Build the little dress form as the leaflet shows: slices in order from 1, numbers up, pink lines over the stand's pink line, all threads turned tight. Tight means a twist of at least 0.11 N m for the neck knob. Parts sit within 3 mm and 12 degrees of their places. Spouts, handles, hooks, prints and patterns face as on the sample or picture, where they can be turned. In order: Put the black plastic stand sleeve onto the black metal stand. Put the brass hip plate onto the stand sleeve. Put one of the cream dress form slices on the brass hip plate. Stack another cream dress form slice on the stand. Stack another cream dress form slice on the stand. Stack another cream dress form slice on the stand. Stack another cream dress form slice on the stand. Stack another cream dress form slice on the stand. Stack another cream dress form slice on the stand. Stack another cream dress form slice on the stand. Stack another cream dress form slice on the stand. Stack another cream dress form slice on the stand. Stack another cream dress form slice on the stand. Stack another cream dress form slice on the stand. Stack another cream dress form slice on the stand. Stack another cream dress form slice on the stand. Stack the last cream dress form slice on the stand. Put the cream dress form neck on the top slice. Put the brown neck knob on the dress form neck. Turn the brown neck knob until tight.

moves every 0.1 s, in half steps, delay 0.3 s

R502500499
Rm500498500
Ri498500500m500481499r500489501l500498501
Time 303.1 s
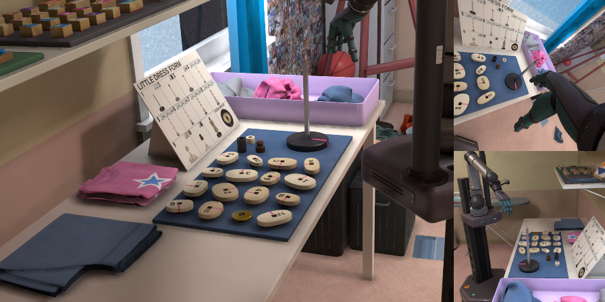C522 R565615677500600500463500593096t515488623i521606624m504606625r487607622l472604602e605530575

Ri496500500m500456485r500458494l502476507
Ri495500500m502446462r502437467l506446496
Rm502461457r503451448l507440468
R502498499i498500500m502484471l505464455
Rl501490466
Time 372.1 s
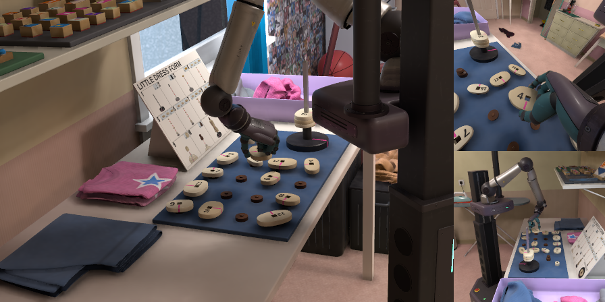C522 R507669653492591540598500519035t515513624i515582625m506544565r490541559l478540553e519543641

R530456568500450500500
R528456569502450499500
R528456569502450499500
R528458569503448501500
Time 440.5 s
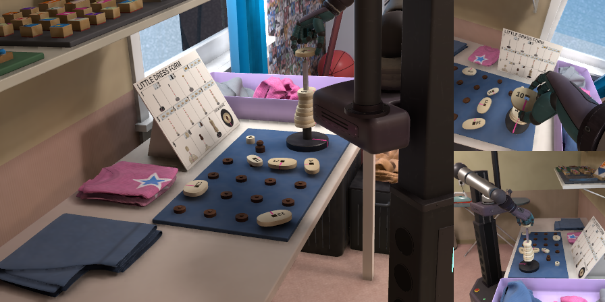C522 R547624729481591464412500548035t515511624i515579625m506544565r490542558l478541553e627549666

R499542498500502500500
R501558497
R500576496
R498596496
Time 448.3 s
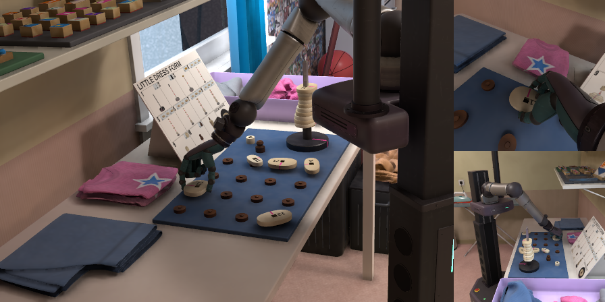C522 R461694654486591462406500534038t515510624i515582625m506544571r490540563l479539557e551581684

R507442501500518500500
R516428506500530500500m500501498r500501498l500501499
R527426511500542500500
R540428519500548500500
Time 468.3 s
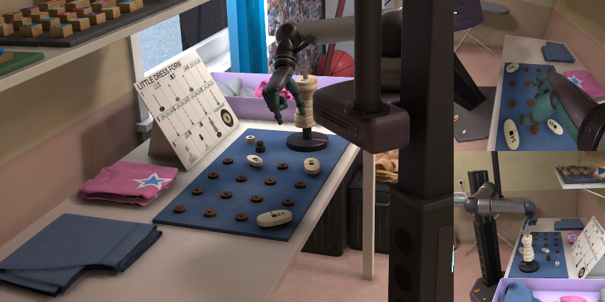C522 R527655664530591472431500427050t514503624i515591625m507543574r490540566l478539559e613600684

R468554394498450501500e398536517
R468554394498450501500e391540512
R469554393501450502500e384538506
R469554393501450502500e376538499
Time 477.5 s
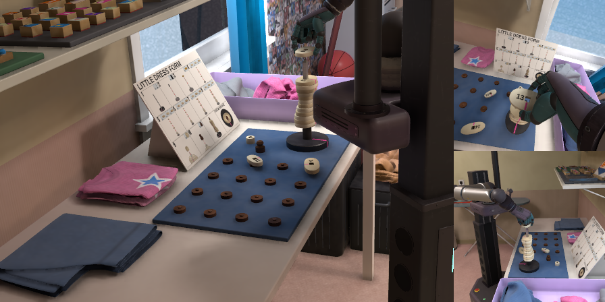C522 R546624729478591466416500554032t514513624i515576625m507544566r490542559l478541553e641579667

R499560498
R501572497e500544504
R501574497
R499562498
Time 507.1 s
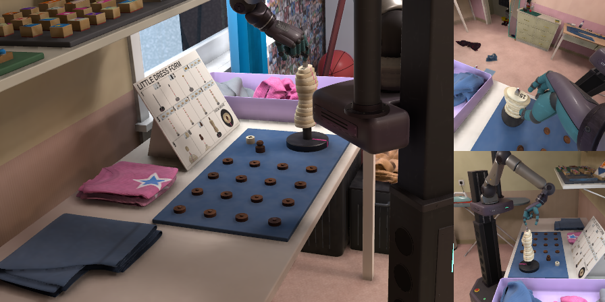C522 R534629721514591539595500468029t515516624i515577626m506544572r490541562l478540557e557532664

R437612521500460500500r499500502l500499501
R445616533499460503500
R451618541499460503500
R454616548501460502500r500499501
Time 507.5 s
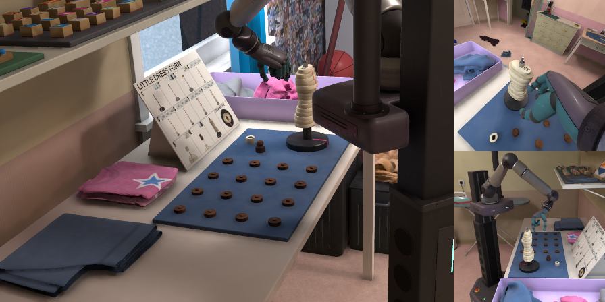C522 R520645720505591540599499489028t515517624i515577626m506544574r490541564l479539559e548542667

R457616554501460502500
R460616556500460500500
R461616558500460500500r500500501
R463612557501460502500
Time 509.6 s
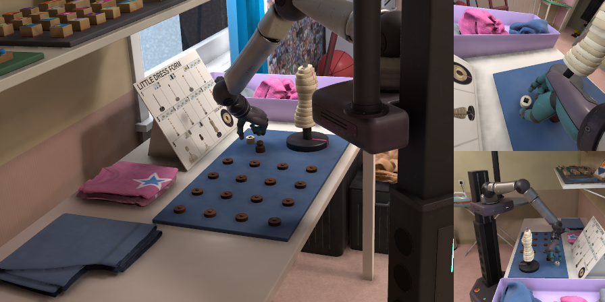C522 R502693739485591537592500539028t515517624i515577626m506544574r490540566l478539559e534580676

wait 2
R502502499t500505500i500494500
R502504499
R501506497t500505500i500493500
Rt500504500i500493500
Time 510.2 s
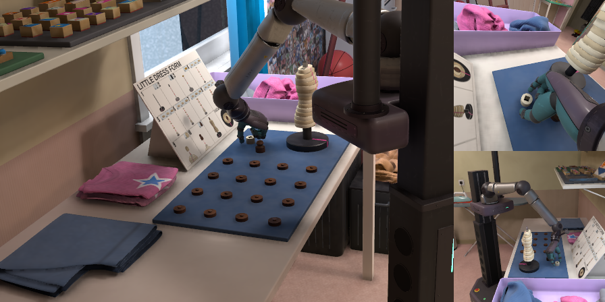C522 R502694739485591538592500539028t515517624i515576626m506544574r490540566l478539559e534581676

Rt500504500i500493500
R504498498t500504500i500493500
Rt500505500i501493500
Rt500503499i501496499
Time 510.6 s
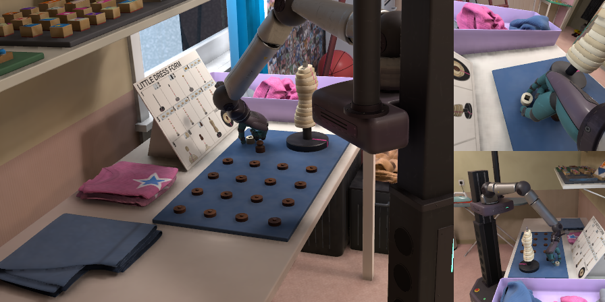C522 R502695739485591537592500539017t515523625i515568626m506544574r490540566l478539559e534582676

Rt500507498i501492497m500500498r500500498l501501499
Rm500500497r500500497l501500497
R502498499t500506499i500495499m500500497l501500497
Rt500505499i500496499m500500497r500500497
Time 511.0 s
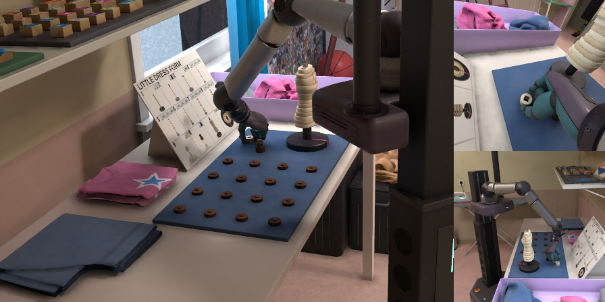C522 R502695739485591537592500539014t515524625i516564626m506544574r490540566l478539559e534582676

R502482499500498500500t501505499m500500497l500501498
R504456500500496500500m500500497r500501498
R512420501500490500500
R525390501500482500500
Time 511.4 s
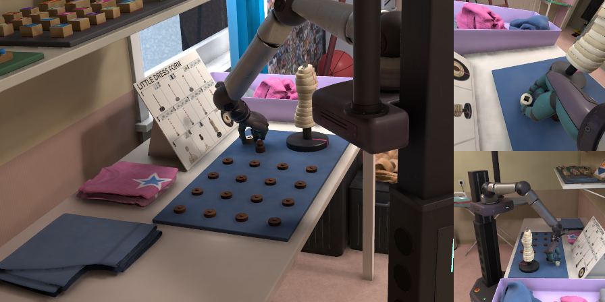C522 R502695739485591537592500539014t515525624i515564626m506544570r490540562l479539556e534582676

R536368501500474500500
R545358501500470500500
R550356499500468500500
R554358497500468500500
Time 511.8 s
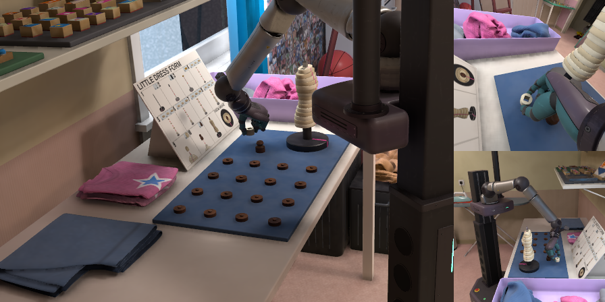C522 R504683739482591536589500545014t515525624i515564626m506544568r490541561l479540555e539566675

R557358495500468500500
R562360491500468500500
R567362488500468500500
R572366484498468501500
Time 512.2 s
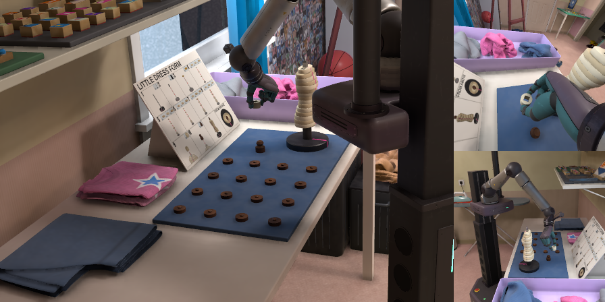C522 R511660739476591533580500560014t515525624i515564626m506544568r490541561l479540555e551544671

R578372479498468501500
R587380473500468500500
R599398462500468500500
R613422453500468500500
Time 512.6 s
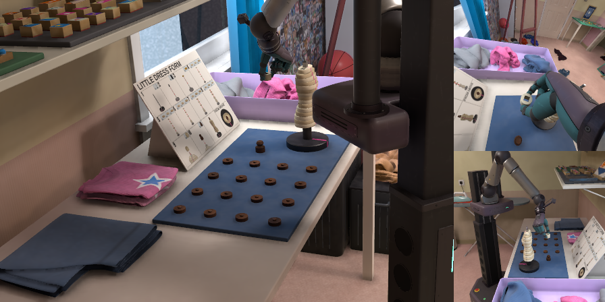C522 R521638738470591528569500573014t515525624i515564626m506544568r490541561l479540555e566525660

R608454453500472500500
R590486460500480500500
R558504473500488500500
R530508484
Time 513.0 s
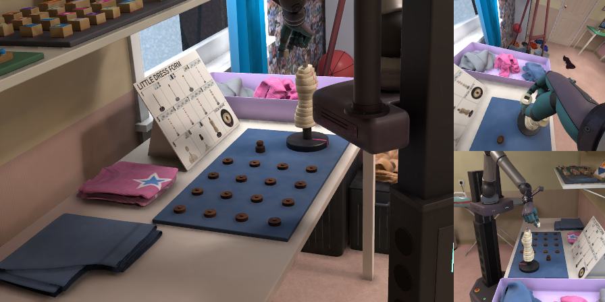C522 R537623732466591522555500584014t515525624i515564626m506544568r490541561l479540555e579513644

hold
hold
hold
hold
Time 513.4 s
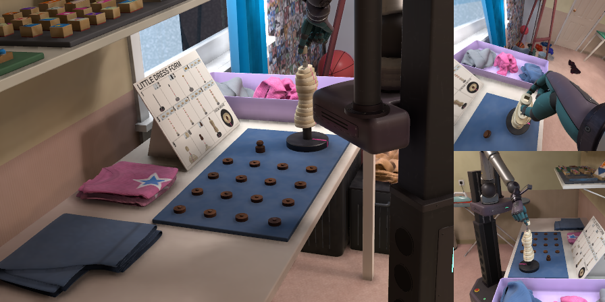C522 R546622728465591520549500587014t515525624i515564626m506544568r490541561l479540555e582511641

R504502500500498500500
R505504502500496500500
R506516504
R505526502
R504536500
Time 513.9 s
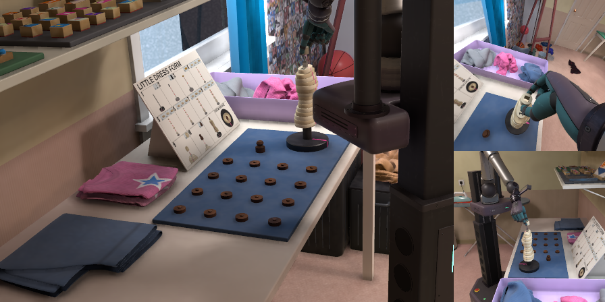C522 R547623728465591520548500588014t515525624i515564626m506544568r490541561l479540555e582511641

R502540499
R501540497
R501536497500498500500
R502526499500488500500
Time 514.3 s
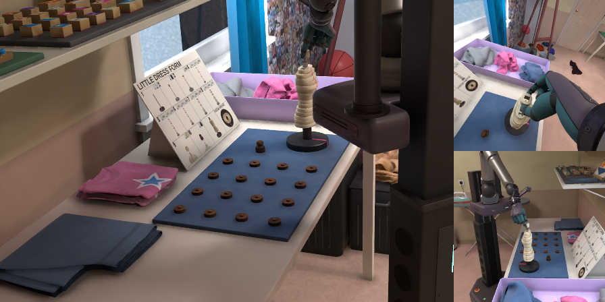C522 R547627729464591519547500588014t515525624i515564626m506544568r490541561l479540555e583513645

R502512499500476500500
R503504501500468500500
R503500501501466502500
R503500501501474502500
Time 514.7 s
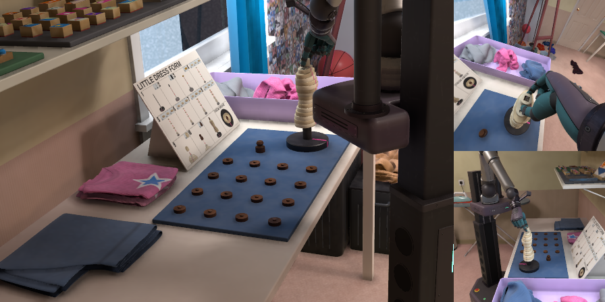C522 R547633728464592518544500590014t515525624i515564626m506544568r490541561l479540555e585516649

hold
R502498499500494500500t498505499
hold
hold
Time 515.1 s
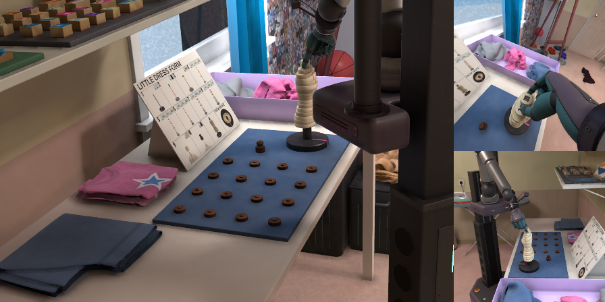C522 R547633729461591512529500596014t516524624i515563626m506544568r490541561l479540555e591517650

hold
R501498497t499503500i500498500
R501492497t501500500i500499500
R505472496t500498500i500502500
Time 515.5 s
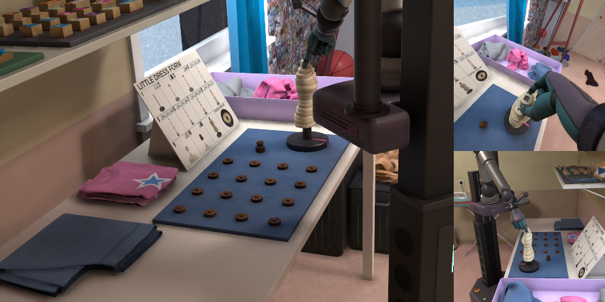C522 R547633729461591511527500596014t516524624i515563626m506544568r490541561l479540555e591517650

R508454494499500498500t500496500i500504500
R496448491500498496500t500490500i500514500m500500502r500500501l500500501
R479454488498498492500t500490500i500515500r500500502l500500502e408470446
R450470488498496490500t500494500m500500502r500499503e389480457
R417494488497496488500m500500504r500499503l500500502e391496480
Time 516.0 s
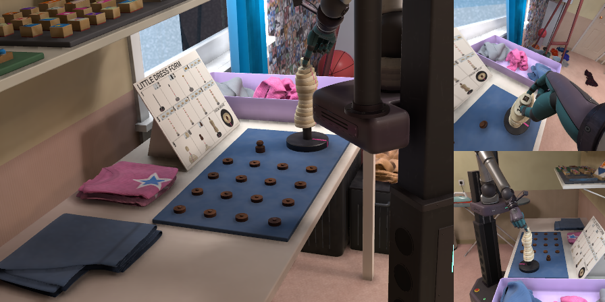C522 R548629728462592511528500596020t516521625i515567626m506544568r490541561l479540555e587513645

R390522488497494484500i500500499r500500502l500500502e407514509
R380554484496494482500m500500503r500500502e419532534
R386580483493494481500e421546553
R401600482493494481500
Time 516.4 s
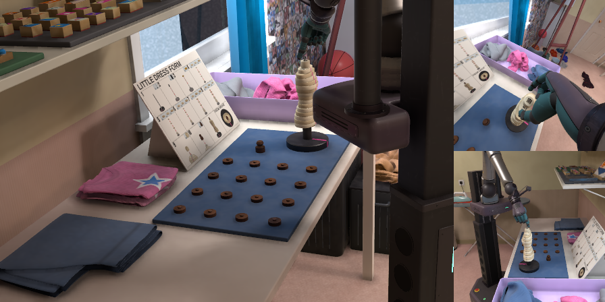C522 R540625727466594509526500597034t515513625i515580626m506544572r490540565l478540557e570511640

R418614486495494480500l501499501
R434624487495492480500
R448632487497492479500
R457636489497494479500
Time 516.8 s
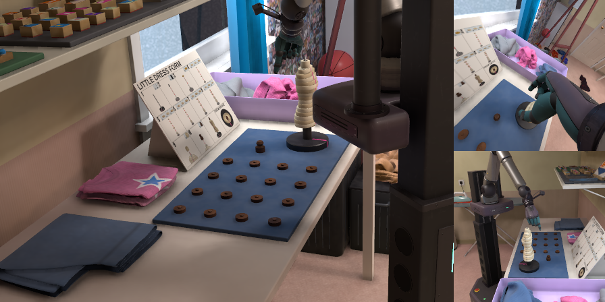C522 R522638724476597505522501598034t516513625i515579625m506544574r490540566l478540559e557520649

R464640488497494479500
R468640489498494481500
R473634489496494482500
R478614491498494486500
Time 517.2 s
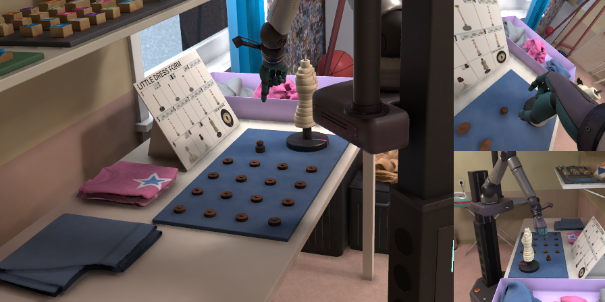C522 R514659722488599502518500598034t516513625i515579625m506544574r490540566l479539559e544534659

R485586492499496487500
R493550494
hold
hold
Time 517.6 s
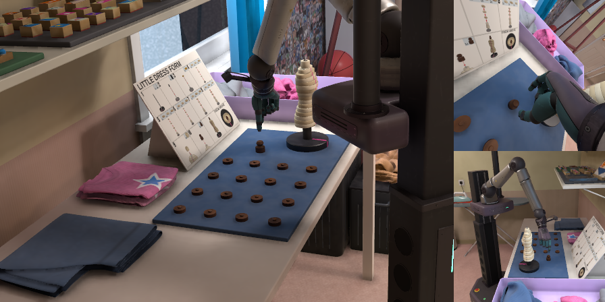C522 R509680720498600500515500599034t516513625i515579625m506544574r490540566l479539559e535550665

hold
hold
R501526502t500505500i500496501
R501552502
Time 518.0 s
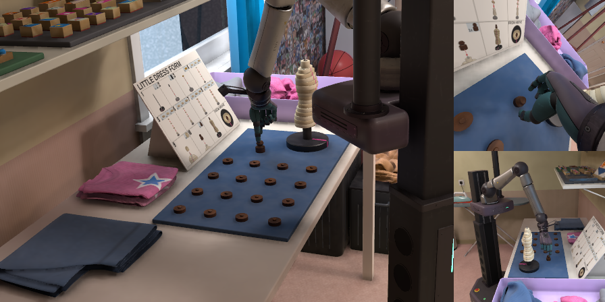C522 R509684720500600500514500599034t516513625i515579625m506544574r490540566l479539559e533553665

R503564501t500505500i500495500
R504554500t500505500i500494500
R504530500i500494500
R504514498t499504500i500495500
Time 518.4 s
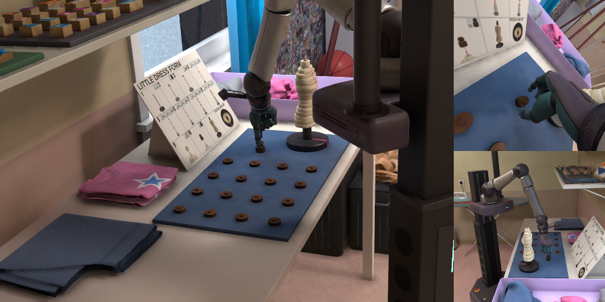C522 R508691720501600500514500599027t516518625i515575626m506544574r490540566l479539559e531558667

Rt499505500i500494500
Rt500505500i500494500
Rt500506500i500494500
Rt500502499i500497499
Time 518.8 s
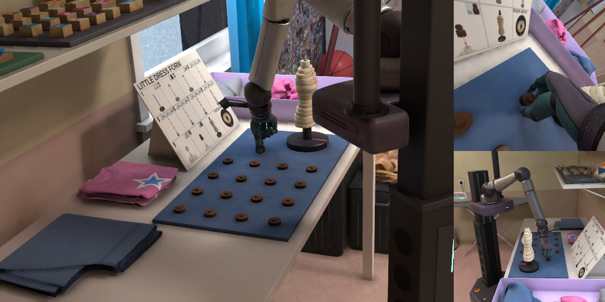C522 R509695720500600500514500599018t515523625i515569626m506544574r490540566l479539559e530561668

Rt500506498i500493498m500500499r500500498l500500499
Rt501507498i501492498m500500497r500500497l500500497
Rt501508498r500500497
Rm500500497r500500497l501501497
R502484499m500500497r500500497
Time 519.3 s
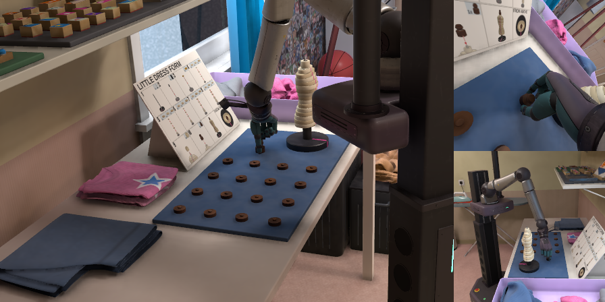C522 R509695720500600500514500599015t515525624i515565626m506544574r490540565l479539559e530561668

R504458498t500507499m500500497r500500497l500501498
R508424498
R515392499m500500497r500501498l500501498
R525370501
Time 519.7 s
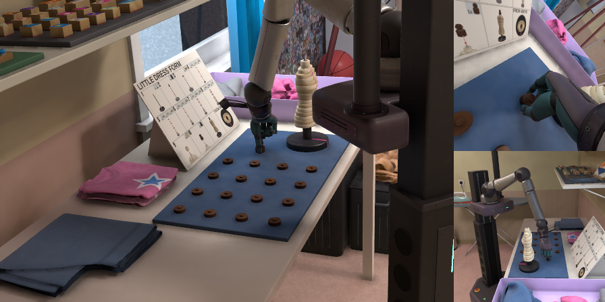C522 R509694720500600500514500599015t515525624i515565626m506544569r490540561l479540555e531560667

R533360504
R541358507m500500499r500501499
R548360508
R553360508
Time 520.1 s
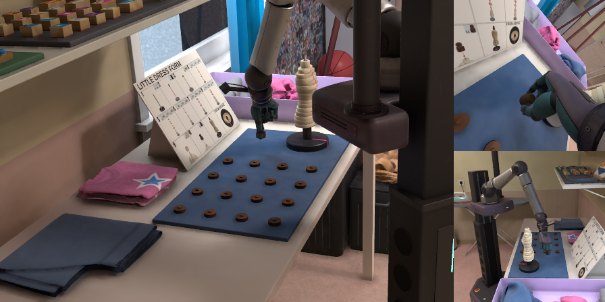C522 R511677721500600500515500599015t515525624i515565626m507544566r490541559l479541553e538544663

R554360508
R554360508
R554362508
R557364509
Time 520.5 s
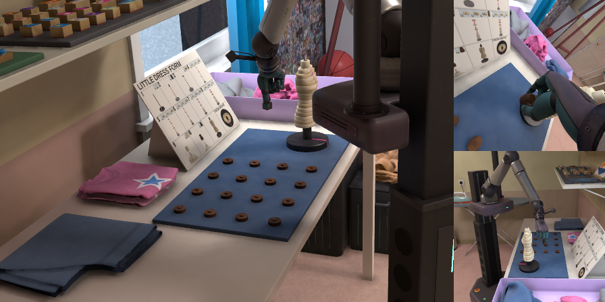C522 R518655722500600500515500599015t515525624i515565626m507544566r490542558l479541553e551528656

R564368510
R579388514
R596418517
R599458518e548478471
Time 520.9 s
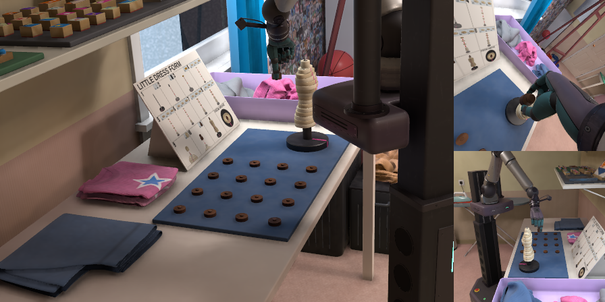C522 R526633724500600500515500599015t515525624i515565626m507544566r490542558l479541553e565516647

R585492515e528492489
R561510511
R533512504
hold
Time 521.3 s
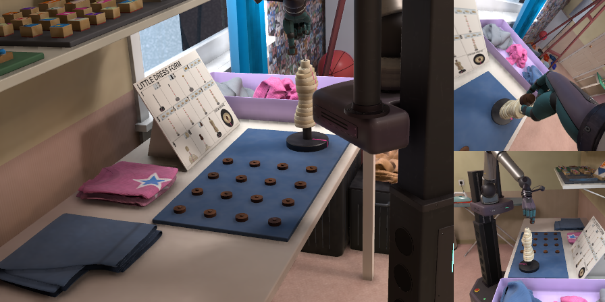C522 R540621727500600500515500599015t515525624i515565626m507544566r490542558l479541553e575511641

hold
R504500498
hold
hold
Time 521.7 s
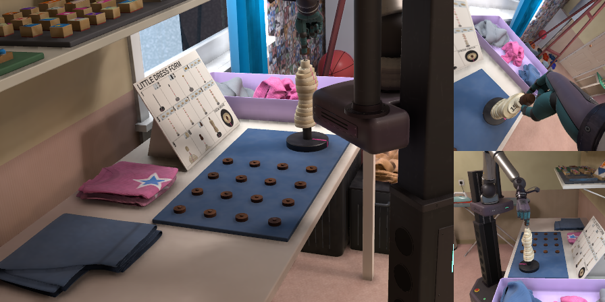C522 R546622728500600500514500599015t515525624i515565626m507544566r490542558l479541553e575512642

R502502499
R503506501
R503510501
R503512501
R502512499
R501510497
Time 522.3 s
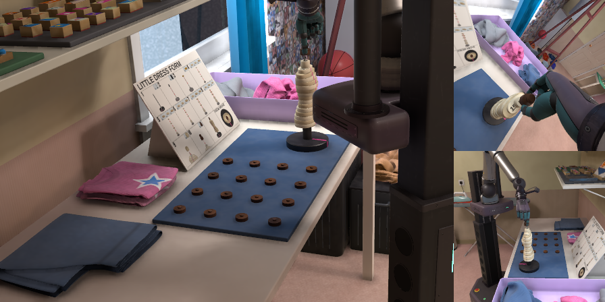C522 R546623728500600500515500599015t515525624i515565626m507544566r490542558l479541553e575512642

R501510497t502507499
R501508497
R502508499
hold
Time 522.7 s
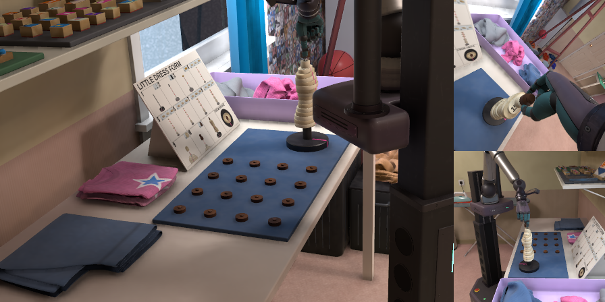C522 R546625729500600500515500599015t515525624i515565626m507544566r490542558l479541553e574513643

R501504497
R502498499
hold
hold
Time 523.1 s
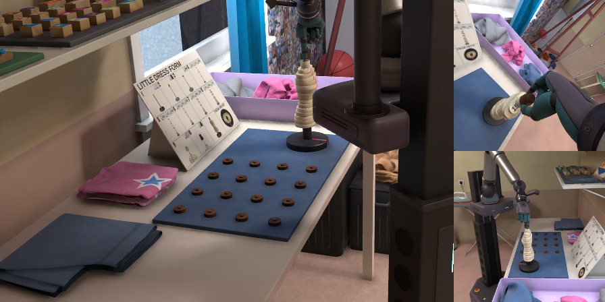C522 R546626729500600500514500599015t516525625i515565626m507544566r490542558l479541553e574513644

hold
R501498497
hold
Rt500504499i500497499m500500501r500500501l500500501
Rt500496500i500504500m500500502r500500502l500500502
Rt499495500i502504500m500500503r500499503
Rt493497500i507502500m500500503l500499502
Rt487502500i513498500r500500502
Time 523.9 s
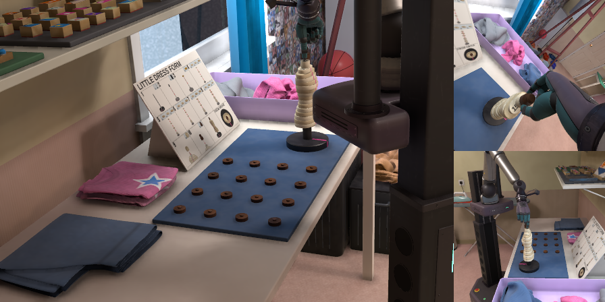C522 R546626729500600500514500599016t516524625i515567626m507544567r490542559l478541554e574513644

Rt484507500i515494500m500500502r500500502l501500502
Rt488508500i510492500m500500502
Rt496508500i503492500
Rt504509500i497492499m500500501r500500501l500500501
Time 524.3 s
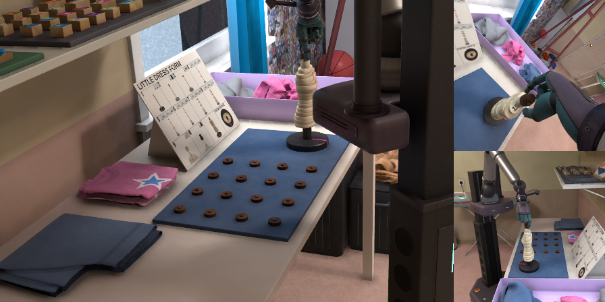C522 R546626729500600500514500599017t503524625i529566626m507544570r490541562l479540556e574513644

Rt507509500i494491498m500500501
Rt507505500i495494498
Rt507504500r500500501
Rt508503499i495496498
